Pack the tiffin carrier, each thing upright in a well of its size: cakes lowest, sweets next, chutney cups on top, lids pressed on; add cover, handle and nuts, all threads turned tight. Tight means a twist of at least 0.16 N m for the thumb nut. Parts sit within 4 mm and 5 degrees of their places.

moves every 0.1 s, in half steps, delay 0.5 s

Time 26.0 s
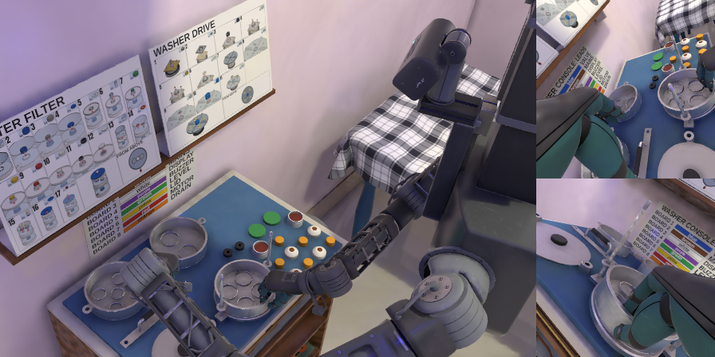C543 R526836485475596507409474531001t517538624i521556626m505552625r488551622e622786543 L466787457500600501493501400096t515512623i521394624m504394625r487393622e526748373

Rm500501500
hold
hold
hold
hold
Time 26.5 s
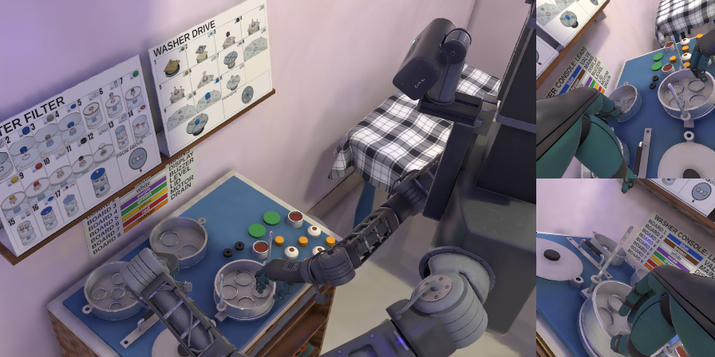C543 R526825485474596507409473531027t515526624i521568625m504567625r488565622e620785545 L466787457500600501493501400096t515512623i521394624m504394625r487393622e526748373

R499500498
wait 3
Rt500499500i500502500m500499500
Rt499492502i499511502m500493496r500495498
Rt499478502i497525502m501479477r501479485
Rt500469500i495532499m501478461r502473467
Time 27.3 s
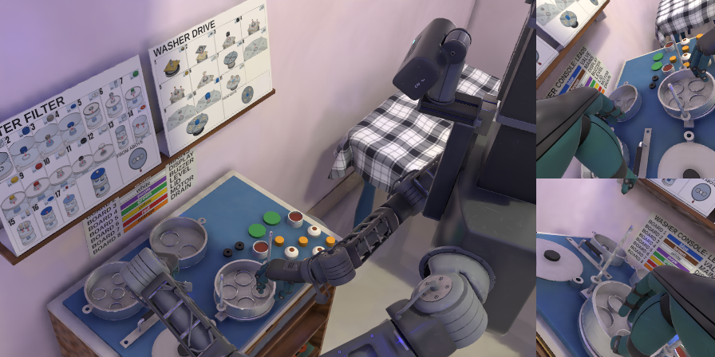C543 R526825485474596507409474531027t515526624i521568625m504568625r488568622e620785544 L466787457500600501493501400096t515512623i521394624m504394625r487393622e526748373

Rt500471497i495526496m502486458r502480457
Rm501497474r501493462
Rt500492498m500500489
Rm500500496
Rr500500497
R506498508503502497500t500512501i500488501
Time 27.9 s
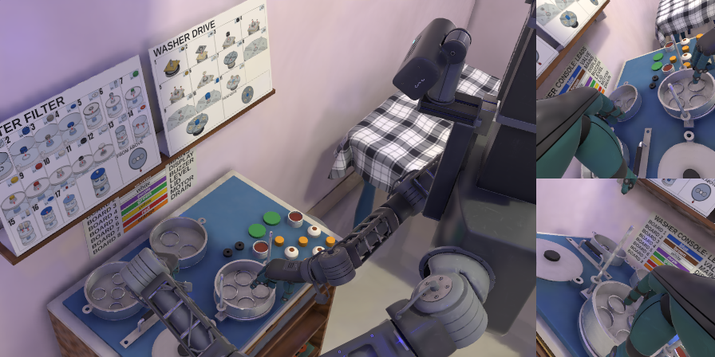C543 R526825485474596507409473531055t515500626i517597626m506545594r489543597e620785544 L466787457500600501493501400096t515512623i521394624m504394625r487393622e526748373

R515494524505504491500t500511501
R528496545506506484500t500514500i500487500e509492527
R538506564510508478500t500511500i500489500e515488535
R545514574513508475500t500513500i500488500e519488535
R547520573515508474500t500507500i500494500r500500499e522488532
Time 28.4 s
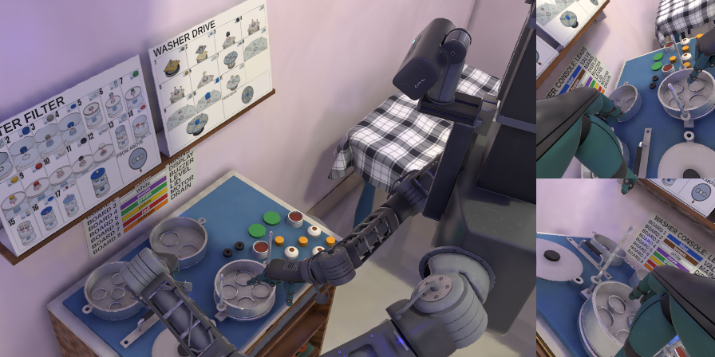C543 R526825485475596507409474531070t515489623i515604624m506544575r490540567e620785544 L466787457500600501493501400096t515512623i521394624m504394625r487393622e526748373

R545524570514508477500t501518499i501483499m500500497r500500497e520488531
R539524566512508477500t500502500i500497500m501500500r500500499
R533526556511508480500t501515498i501484497m500500498r500500499
R524528542509506485500t499496500i499506500m500500501r500500502
R516522526t500496500m500500501
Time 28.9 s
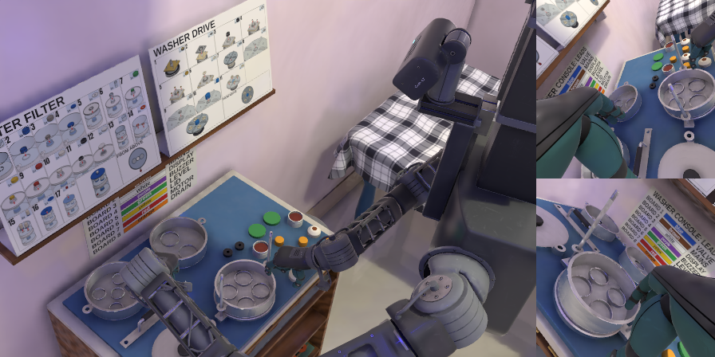C543 R535826499492598516407486535038t515510624i515582625m506544575r490540567e623783551 L466787457500600501493501400096t515512623i521394624m504394625r487393622e526748373

R507512512503502497500
hold
R499500498500500500500
hold
hold
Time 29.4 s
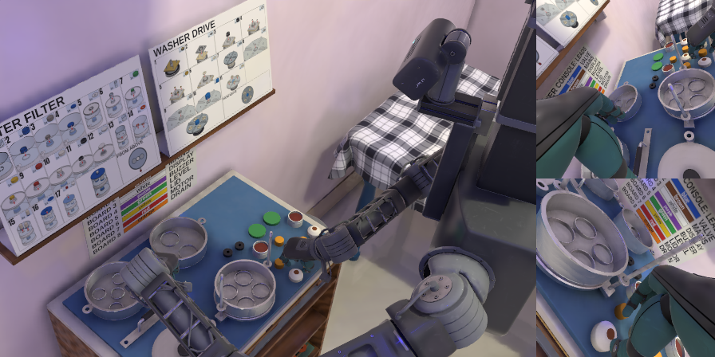C543 R545833514509596526408498540023t515520624i515573625m506544573r490540566e628781556 L466787457500600501493501400096t515512623i521394624m504394625r487393622e526748373

R500518500
R497536499
R499544498
R500538500
R500524500
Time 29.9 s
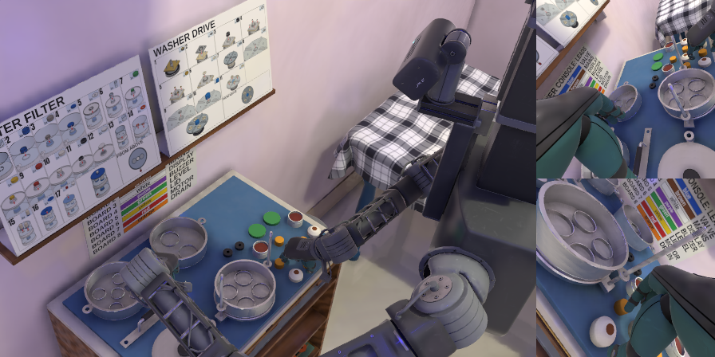C543 R546833515510596526408498540032t515515624i515579625m506544574r490540566e629780557 L466787457500600501493501400096t515512623i521394624m504394625r487393622e526748373

hold
hold
R500500500
Rt500506500i500495500
hold
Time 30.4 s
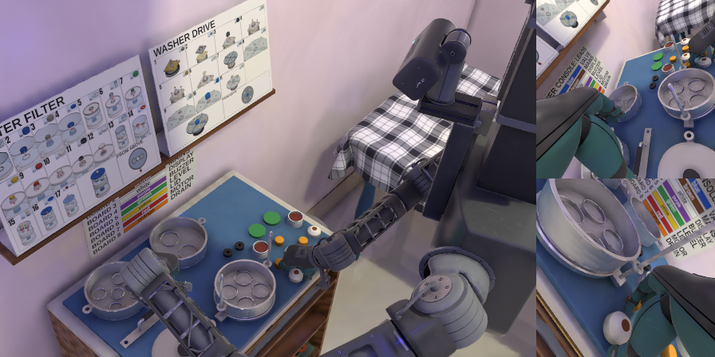C543 R546842515510596526408499540032t515515624i515579625m506544574r490540566e629782555 L466787457500600501493501400096t515512623i521394624m504394625r487393622e526748373

Ri500495500
Rt500504500i500495500
Ri500495500
Rt500499500i501499500
Rt500504499i501496499m500500499r500500498
Rt500505499i501496499m500500497r500500497
R500496500t500506499i500495499
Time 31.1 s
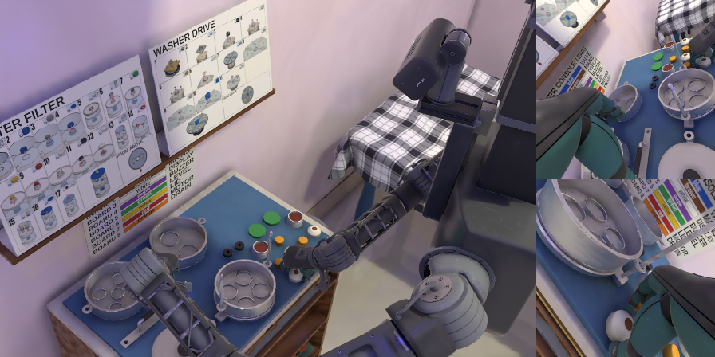C543 R545842515510596526408498540024t515520624i515574625m506544574r490540566e630782555 L466787457500600501493501400096t515512623i521394624m504394625r487393622e526748373

R497470497m500500497r500500497e492494508
R493440490500498500500m500500497r500500497e484492509
R478424470500494500500t501505500m500500497
R466424447500490500500m500500497r500501497
R446442425500486500500
R431466421500484500500
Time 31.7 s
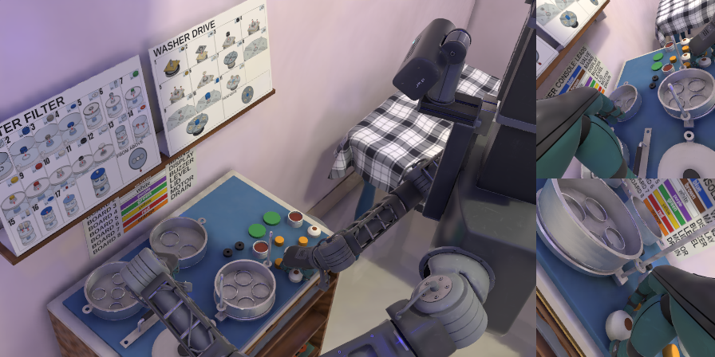C543 R546842515510596526408498540022t515521624i515572625m506544572r490540564e630782555 L466787457500600501493501400096t515512623i521394624m504394625r487393622e526748373

R411480451500482500500t500505499i500494499m500500499e424494461
R400482491500480500500e431480486
R400486530500482500500e445474508
R411494547500484500500
R436512543500488500500
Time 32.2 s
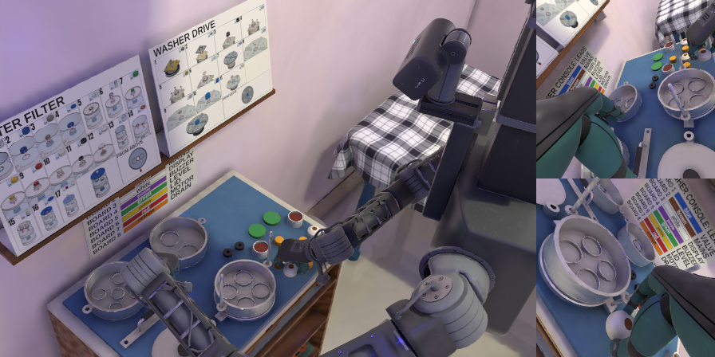C543 R538826505508596526406498534021t516522624i515572625m506544567r490541559e620782551 L466787457500600501493501400096t515512623i521394624m504394625r487393622e526748373

R459526531498492501500
R480524515
hold
R498500501501500502500
hold
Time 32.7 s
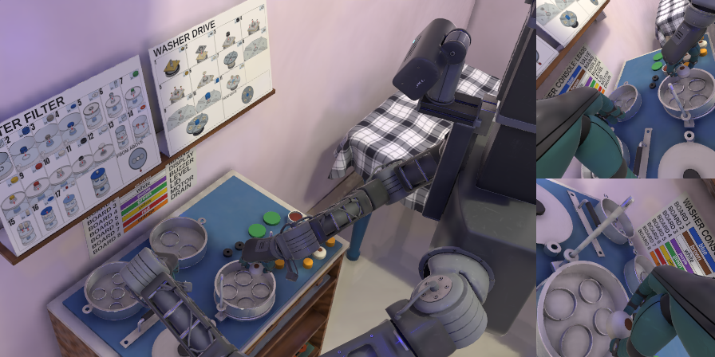C543 R515822503504596528402499519020t515522624i514571625m507544567r490541559e605778547 L466787457500600501493501400096t515512623i521394624m504394625r487393622e526748373

hold
R502516499
R499534498
R498544496
R498544496
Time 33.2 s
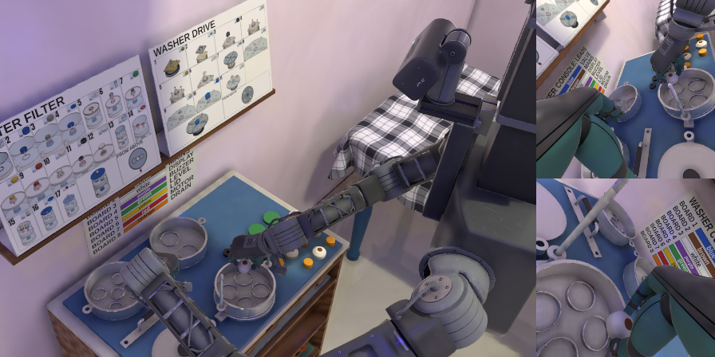C543 R509826507503596528401499516020t515523624i514571625m507544567r490541559e603777548 L466787457500600501493501400096t515512623i521394624m504394625r487393622e526748373

R502538499
R503530501
R500516500
hold
hold
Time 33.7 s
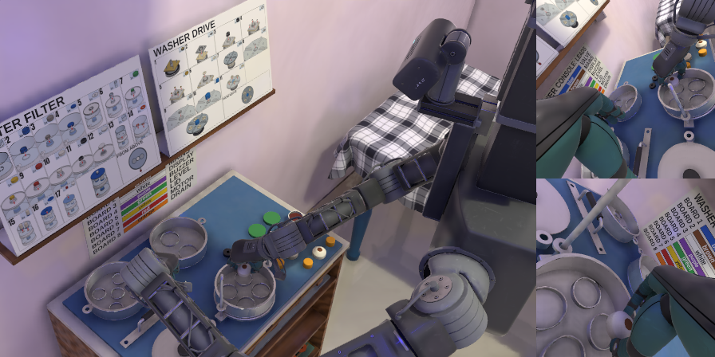C543 R509831507503596528401498516019t515523624i514570625m507544567r490541559e604778547 L466787457500600501493501400096t515512623i521394624m504394625r487393622e526748373

R502504499
Ri501498500
R502502499t500501500i500499500
R502500499t500499500i500501500
Rt500497500i500503500
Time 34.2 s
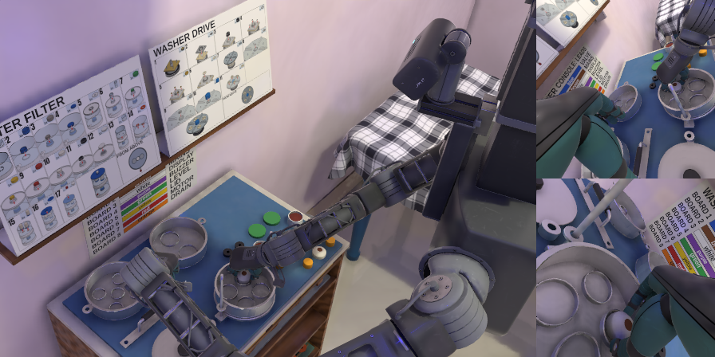C543 R509837507502596528401498516019t515522624i515569624m507544567r490541559e604779545 L466787457500600501493501400096t515512623i521394624m504394625r487393622e526748373

R500494500t500495500i500505500
R500472500t500493500i500508501m500500503r500499503e494490511
R498444505t500495500m500500505r500499505
R493426529497500499500m500500506r500499505
R489426555494500501500r500500504
R482448586490500502500i501501500m500500503
R486472604486500502500
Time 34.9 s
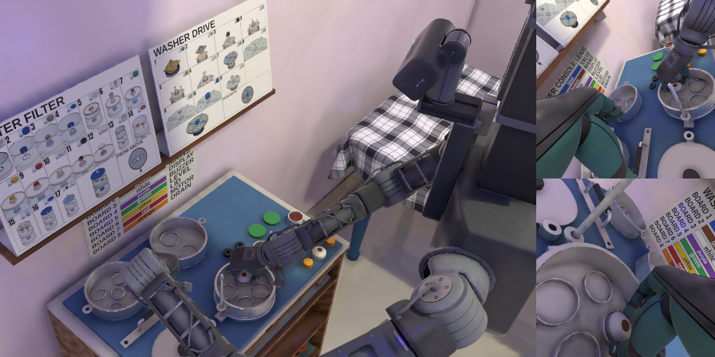C543 R509837507503596528401498516025t515518624i514574625m507544567r490541559e604779545 L466787457500600501493501400096t515512623i521394624m504394625r487393622e526748373

R515488600483500501500
R552490580482500503500e575476572
R589494549484500503500
R609494525486500502500
R616496511486500502500
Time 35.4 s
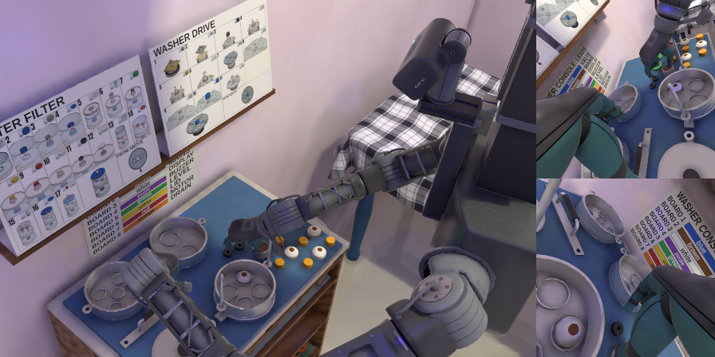C543 R506821520502597523401498516032t515514624i515579625m507544574r490540566e605774554 L466787457500600501493501400096t515512623i521394624m504394625r487393622e526748373

R612502508486500502500
R593530510487500501500
R570560507491500499500
R538572503
R513566499
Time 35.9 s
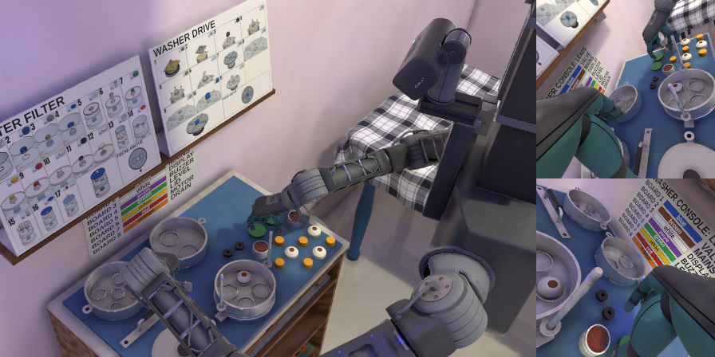C543 R524819534500600509401498516032t515514624i515579625m506544574r490541566e625769571 L466787457500600501493501400096t515512623i521394624m504394625r487393622e526748373

R500540500
hold
hold
hold
R498500501
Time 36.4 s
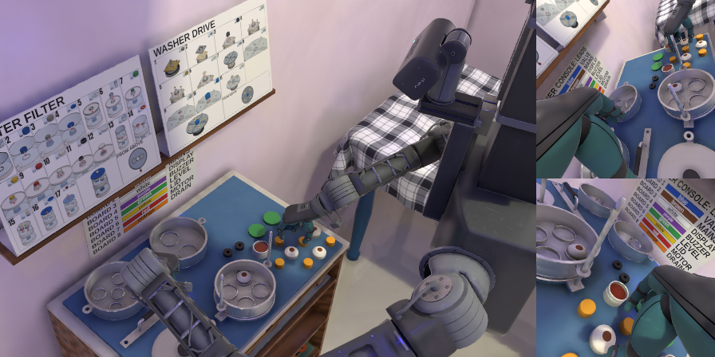C543 R543830536499600501401499516032t515514624i515579625m506544574r490541566e645763577 L466787457500600501493501400096t515512623i521394624m504394625r487393622e526748373

hold
R498510501
R497528499
R499542498e494510492
R499544498
R500532500
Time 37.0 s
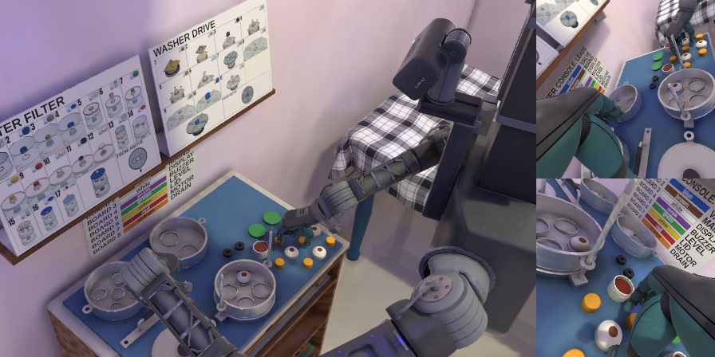C543 R543833536499600501401499516032t515514624i515579625m506544574r490541566e645765575 L466787457500600501493501400096t515512623i521394624m504394625r487393622e526748373

R500516500
hold
hold
hold
hold
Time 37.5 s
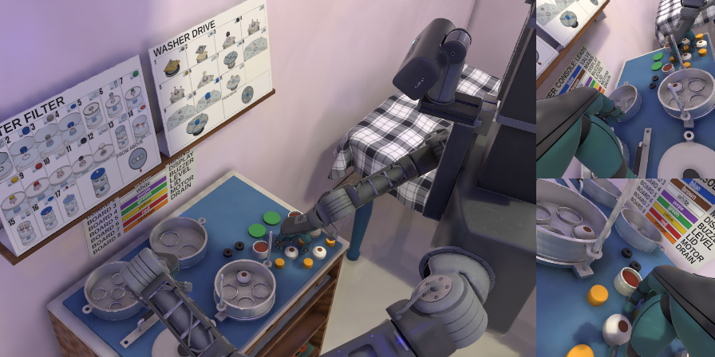C543 R542841535499600501401499516032t515514624i515579625m507544574r490541566e644767574 L466787457500600501493501400096t515512623i521394624m504394625r487393622e526748373

Rt500505500i500495500
hold
Rt500505500i500495500
Rt500504500i500495500
Rt500504500i500495500
Ri500495500
Ri500497499
Rt500505499i500495499m500500497r500500497
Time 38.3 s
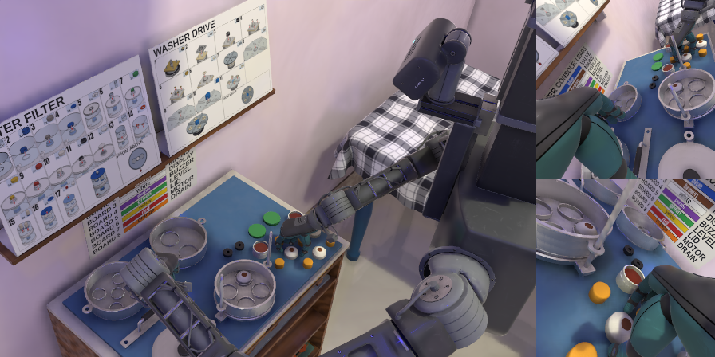C543 R542843535499600501401499516027t515518624i515576625m506544574r490541566e644768573 L466787457500600501493501400096t515512623i521394624m504394625r487393622e526748373

R501486497
R500460496500498500500t500507499i500494499m500500497r500500497
R500438480i501494499m500500497r500500497
R503428455500494500500m500500497
R506438423500492500500m500500497r500501497
R506460404500490500500
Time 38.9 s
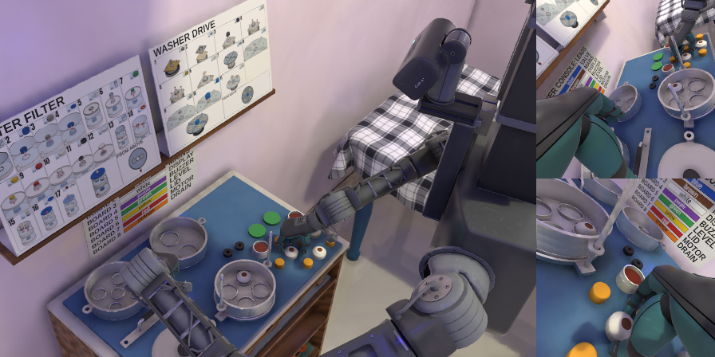C543 R542842535499600501401499516022t515520624i515572625m507544573r490541565e644768573 L466787457500600501493501400096t515512623i521394624m504394625r487393622e526748373

R501480395500490500500
R491488393500488500500e459542455
R474490398500486500500m500501499e444540450
R452492408500486500500e429538446
R430494423500486500500
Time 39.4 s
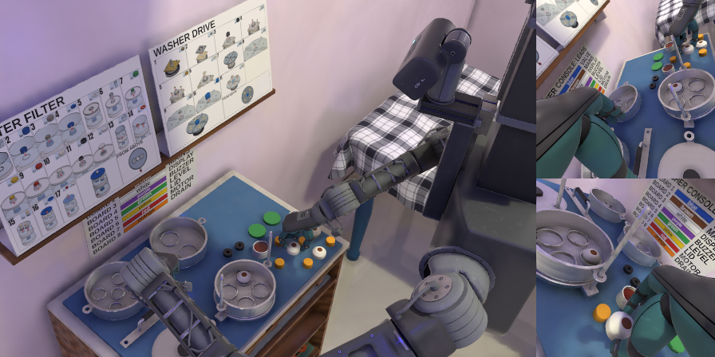C543 R543828527499600501401499512021t515522624i515571625m507544568r490541560e643767574 L466787457500600501493501400096t515512623i521394624m504394625r487393622e526748373

R415494439500488500500
R408494453500488500500
R409496461500490500500
R421502469498492501500
R440512476498492501500
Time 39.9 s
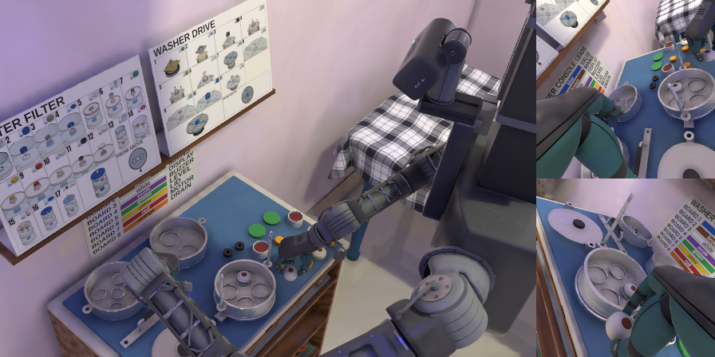C543 R538825501499600501400499502020t515522624i515571625m507544567r490542559e631778562 L466787457500600501493501400096t515512623i521394624m504394625r487393622e526748373

R463514485
R484508494
hold
hold
R500516500
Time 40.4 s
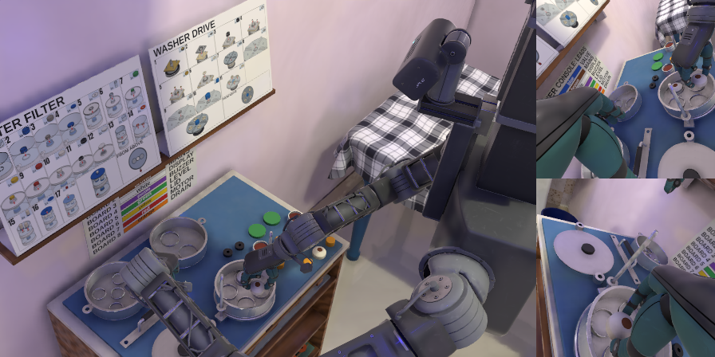C543 R516824488499600501400499492020t515522624i515570625m507545567r490542559e611780549 L466786457500600501493501400096t515512623i521394624m504394625r487393622e526748373

R501534497
R503544497
R502544499e502502495
R500538500
R499528503
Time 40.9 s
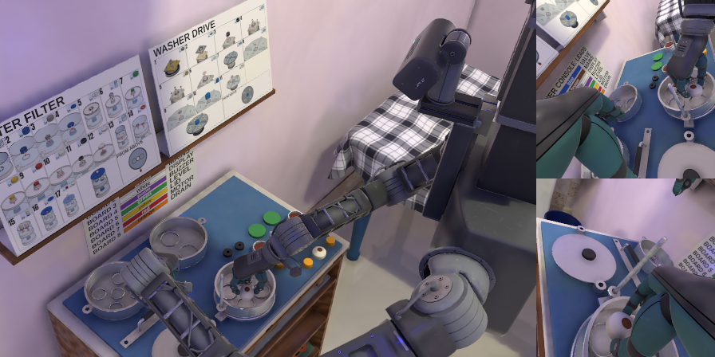C543 R511826486499600500401499489020t515523624i515570625m507545567r490542559e607780546 L466787457500600501493501400096t515512623i521394624m504394625r487393622e526748373

R500516500
hold
hold
R500500500t501504500
Rt500501500i500499500
